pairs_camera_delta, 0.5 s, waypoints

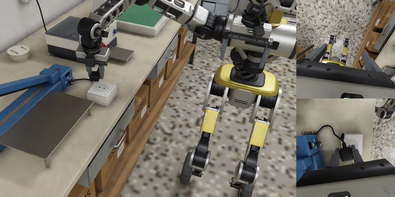R -198 -92 1114, -2 66 75, 98 16 -10, 35. L 294 -122 917, -5 79 62, -94 -25 24, 110. Camera 1589, 5 -79 -61

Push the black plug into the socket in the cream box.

R: position x=+27 y=+4 z=+19 rotation rx=-1.6 ry=+7.5 rz=+5.6 grip=-35 | L: position x=+0 y=+0 z=+0
